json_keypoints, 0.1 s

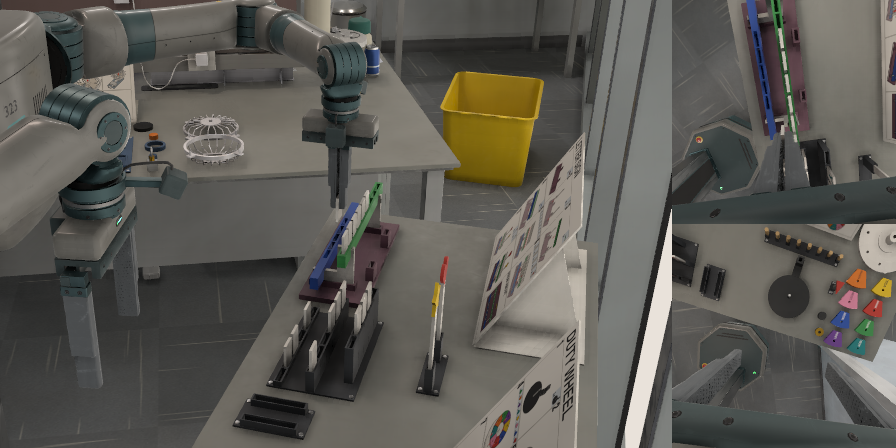R 363 -381 334, 0 0 -100, 0 -100 0, 128. L 566 288 196, 0 0 -100, 99 -16 0, 4. Base. Camera 682 -1197 921, -7 88 -46, 100 9 2
{"right": {"points": [362.9, -381.3, 453.8, 362.7, -307.2, 333.9, 362.6, -455.2, 333.8]}, "left": {"points": [565.7, 288.7, 316.1, 577.5, 286.6, 196.1, 554.1, 290.4, 196.1]}, "base": [0.0, 0.0, 0.000]}

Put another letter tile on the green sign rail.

{"right": {"points": [362.8, -381.1, 453.3, 362.6, -307.1, 333.2, 362.5, -455.1, 333.3]}, "left": {"points": [584.2, 359.0, 334.3, 594.3, 358.0, 214.3, 574.6, 361.2, 214.3]}}
